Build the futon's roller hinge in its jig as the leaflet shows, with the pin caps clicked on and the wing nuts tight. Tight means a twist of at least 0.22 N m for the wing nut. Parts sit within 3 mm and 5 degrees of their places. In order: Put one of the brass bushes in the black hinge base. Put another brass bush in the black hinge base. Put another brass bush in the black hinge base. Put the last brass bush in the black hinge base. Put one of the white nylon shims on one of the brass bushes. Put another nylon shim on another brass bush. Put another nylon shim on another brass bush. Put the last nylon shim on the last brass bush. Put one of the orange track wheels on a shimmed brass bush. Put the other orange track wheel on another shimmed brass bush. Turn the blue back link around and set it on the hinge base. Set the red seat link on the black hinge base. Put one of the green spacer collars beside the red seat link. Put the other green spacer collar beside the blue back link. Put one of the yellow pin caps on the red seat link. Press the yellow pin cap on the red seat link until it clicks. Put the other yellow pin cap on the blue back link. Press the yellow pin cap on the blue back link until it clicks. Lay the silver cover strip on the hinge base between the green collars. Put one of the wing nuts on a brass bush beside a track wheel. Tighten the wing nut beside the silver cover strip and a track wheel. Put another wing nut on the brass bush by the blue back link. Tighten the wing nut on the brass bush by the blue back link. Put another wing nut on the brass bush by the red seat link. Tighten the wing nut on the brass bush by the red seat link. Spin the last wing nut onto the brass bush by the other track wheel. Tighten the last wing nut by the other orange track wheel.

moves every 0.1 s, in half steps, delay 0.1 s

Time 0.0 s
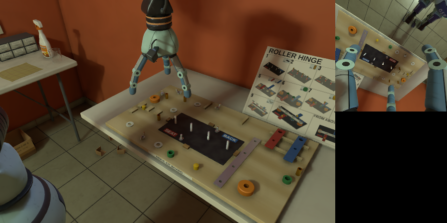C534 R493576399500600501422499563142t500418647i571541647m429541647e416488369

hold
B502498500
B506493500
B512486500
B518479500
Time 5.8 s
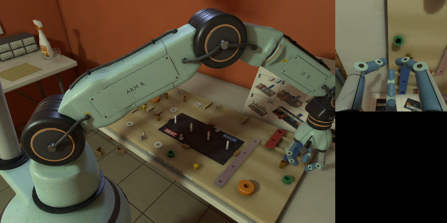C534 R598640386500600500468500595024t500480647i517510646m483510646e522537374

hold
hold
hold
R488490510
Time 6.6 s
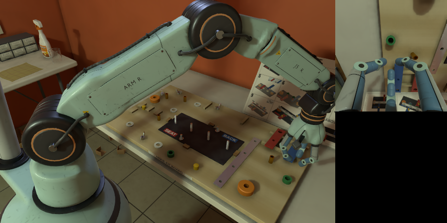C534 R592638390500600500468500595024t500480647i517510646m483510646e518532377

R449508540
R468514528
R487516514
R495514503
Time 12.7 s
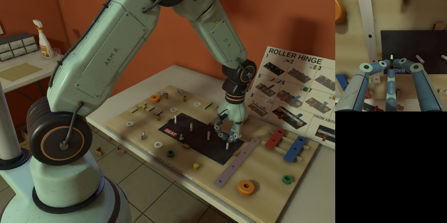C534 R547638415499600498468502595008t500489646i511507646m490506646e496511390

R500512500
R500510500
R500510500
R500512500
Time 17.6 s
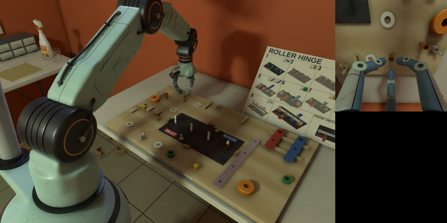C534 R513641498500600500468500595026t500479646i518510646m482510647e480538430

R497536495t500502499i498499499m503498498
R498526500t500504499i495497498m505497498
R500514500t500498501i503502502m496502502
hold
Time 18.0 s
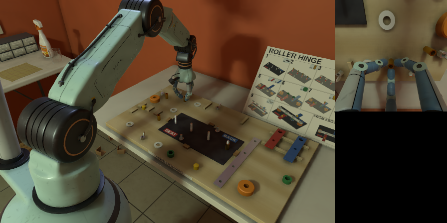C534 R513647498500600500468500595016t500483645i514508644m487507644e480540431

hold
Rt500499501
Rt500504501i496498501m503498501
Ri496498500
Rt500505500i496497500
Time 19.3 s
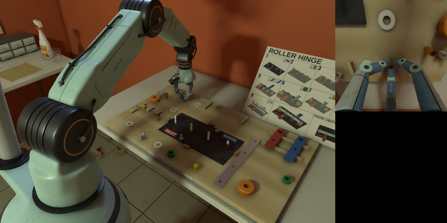C534 R513647498500600500468500595009t500488647i511507647m490506647e480540431

Rm513493492
hold
hold
R500484498
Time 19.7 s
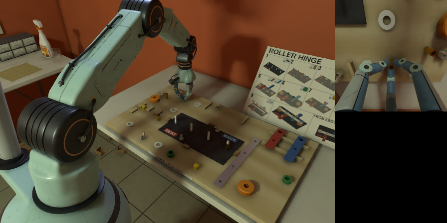C534 R513647498500600500468500595008t500489646i511507646m490505646e480540431

R499464494
R501444476
R503436454
R504442429
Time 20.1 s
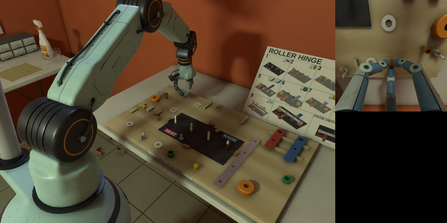C534 R513640496500600500468500595008t500489646i511507646m490505646e479534428

R507458409
R506476401
R507488397
R507496395i487491492m513494493
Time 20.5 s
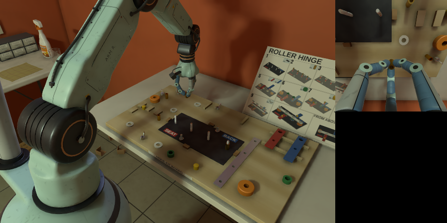C534 R515631475500600501468500595008t500489646i511507646m490505646e478515413

R507500397
R506504401
R505506405
R506510424
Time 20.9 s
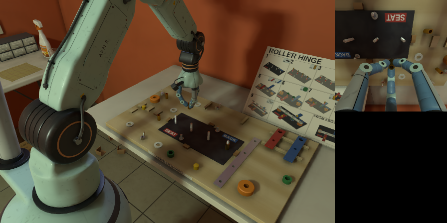C534 R516631453500600501468500595008t500489646i511506647m490506646e478506402

R504514444
R503516468
R501518486
R500512498
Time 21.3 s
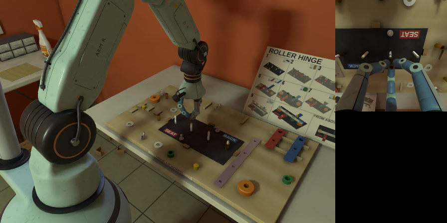C534 R517633442500600500468500595008t500489646i511506647m490506646e479505400

hold
R500500500
hold
hold
hold
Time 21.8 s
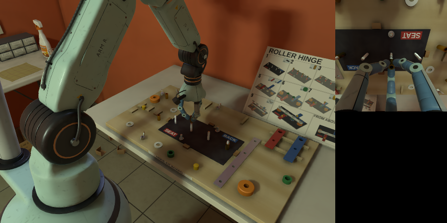C534 R517635442500600500468500595008t500489646i511506647m490506646e479506400

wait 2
R498502498
R499504496
R498506498
R500508500
R500508500
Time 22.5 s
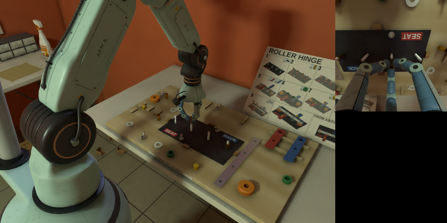C534 R517636441500600500468500595008t500489646i511506647m490506646e480506401

R500510500
R500510500
R500510500
R500510500
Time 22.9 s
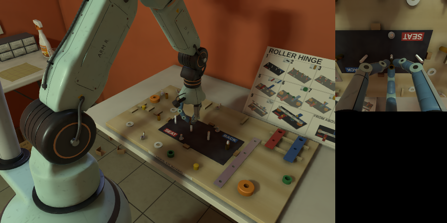C534 R517638441500600500468500595008t500489646i511506647m490506646e480507401

R500510500
R500510500
R500510500
R500510500
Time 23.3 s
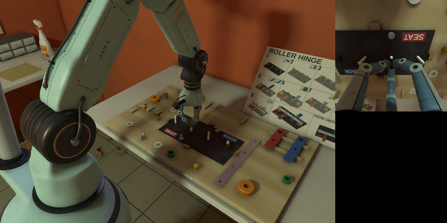C534 R517640441500600500468500595008t500489646i511506647m490506646e481508402

R500510500t501510495i485492492m512493493
R500510500
R500512500
R500510500
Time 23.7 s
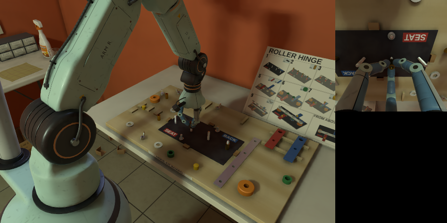C534 R517642441500600500468500595008t500489646i511507647m490506646e482510403

R500510500
R500510500
R500510500
R500510500
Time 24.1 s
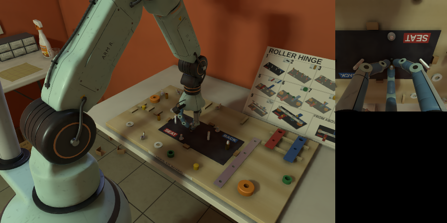C534 R517645441500600500468500595008t500489646i511507647m490506646e483511404

R500508500
hold
hold
hold
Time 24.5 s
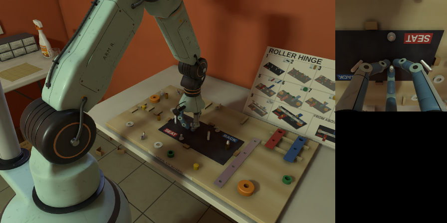C534 R517646441500600500468500595008t500489646i511507647m490506646e484512405

Rt500505498i492495496m506496497
R500498500t500499500i499500500m501500500
Rt500498500i502501500m498501500
R500498500t500496500i504502500m497502500
R500496500t500492499i507504499m493504499
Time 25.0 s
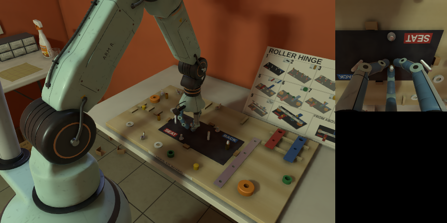C534 R517646441500600500468500595013t500486647i513508647m488507647e484512405

R500494500t500492500m493504500
R498482500
R496468501t500498500i502501500
R486452509
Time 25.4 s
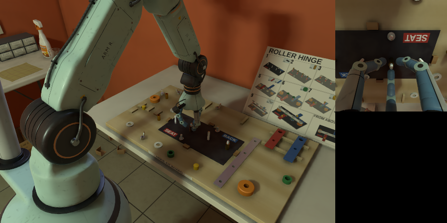C534 R516642441500600500468500595027t500478647i519511646m481510647e482509403

R469444520
R448456536
R427474548
R417492554
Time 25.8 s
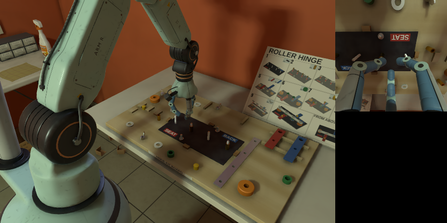C534 R508633447500600500468500595027t500479646i519511646m481511647e476505401

R419500555
R424508552
R429516547
R446526536
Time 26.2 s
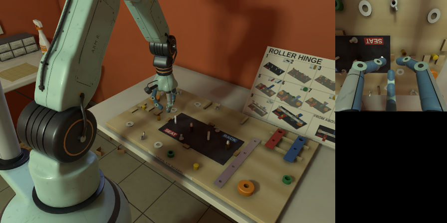C534 R491634458501600499468501595027t500479646i519511646m481511647e468504406

R462532525502498502500
R481530512
R495522503
R500512500
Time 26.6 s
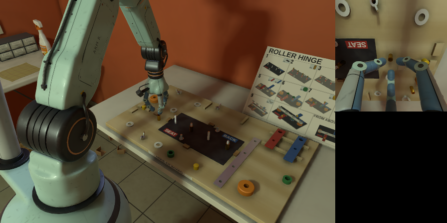C534 R484640463500600500467500595027t500479646i519511646m481511647e466508412

hold
hold
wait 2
R500514498t500502500i497499499m503498499
R501530496t500505498i493496497m508496497
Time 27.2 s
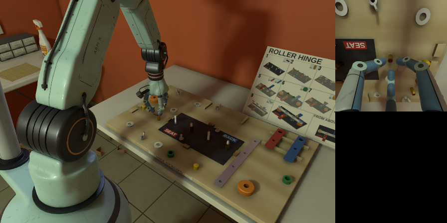C534 R484641463500600500467500595027t500479646i519511646m481511647e466509413

R501532496t500502500i497498499m503498499
R500524498t500505498i494496497m507496497
R498512500t500498502i503501502m497502502
Rt500498501i503502502
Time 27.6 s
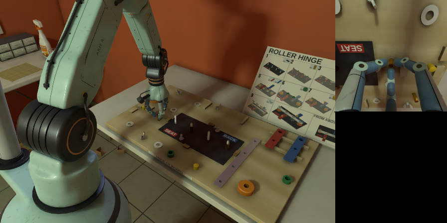C534 R484647462500600500467500595018t500482646i514508645m486508645e468512416

R500500500
hold
Rt500505500i496498500m504497500
Rt500505500m505497500
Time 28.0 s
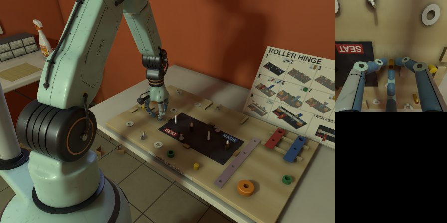C534 R484647462500600500467500595023t500480647i517510647m483510647e468512416

Rt500505500
Rt500505500i496498500m505497500
Rt500505500i496498500m505497500
Rt500503500i496498500m505497500
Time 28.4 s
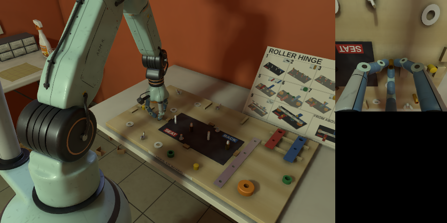C534 R484647462500600500467500595012t500486647i513507647m488507647e468512416

Rt500502498i497498498m504498497
Rt500506496i492495495m509495494
Rt500511494i487493492m513492491
Ri487493492m514492491
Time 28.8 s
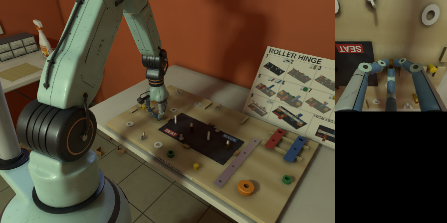C534 R484647462500600500467500595009t500487646i512506646m490506647e468512416

hold
hold
R500482500
R502462498m513491492
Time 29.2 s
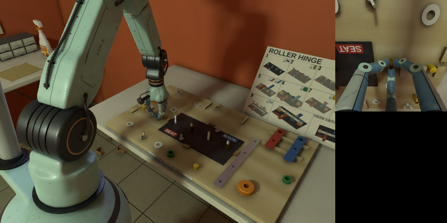C534 R484647462500600500467500595008t500488646i511506646m490506646e468512415

R511440494
R527430487
R552442478
R569468471
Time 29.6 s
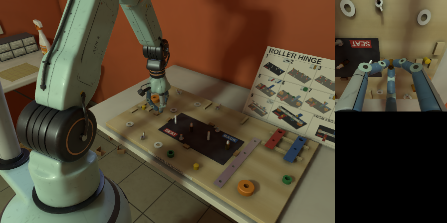C534 R488634460500600501467499595008t500488646i511506646m490506646e467504407

R567494473
R553508478
R531516486
R511518494
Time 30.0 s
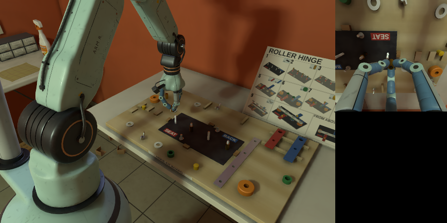C534 R501633455499600500468499595008t500488646i511506646m490506646e472505405

R502512500
R500504502500502498500
hold
hold
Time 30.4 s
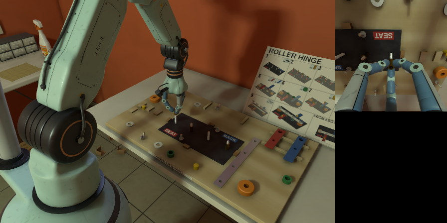C534 R502635455500600500468500595008t500488646i511506646m490506646e473506406

hold
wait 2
R498500500500500498500
R498502498501500496500
R498504498
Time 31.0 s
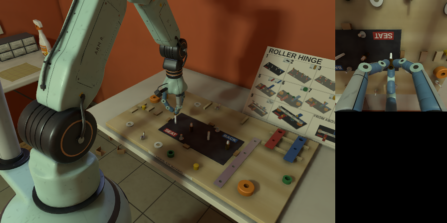C534 R501635455501600501468500595008t500488646i511506646m490506646e472506406

R498506500
R500508500
R500510500
R500510500
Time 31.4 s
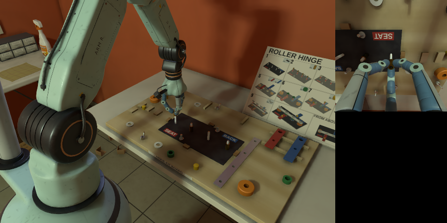C534 R501636455502600501468500595008t500488646i511506646m490506646e472506406

R500510500
R500510500
R500510500
R500510500500500498500m512490492
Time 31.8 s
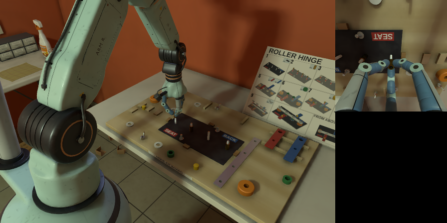C534 R501639455502600501468500595008t500488646i511506646m490506646e473507407

R500510500
R500510500
R500510498
R500510500
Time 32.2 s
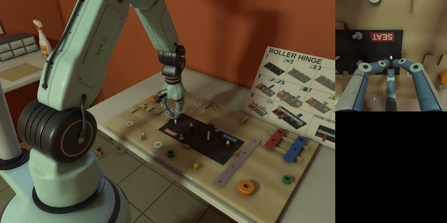C534 R501641454503600501468500595008t500488646i511506646m490505646e474509409

R500510500
R500510500
R500510500
R500510500
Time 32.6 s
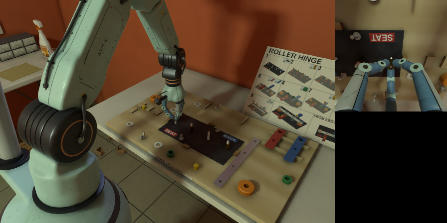C534 R501643454503600501468500595008t500488646i511506646m490505646e474510410

R500510500
R500512500
R500510500
R500508500
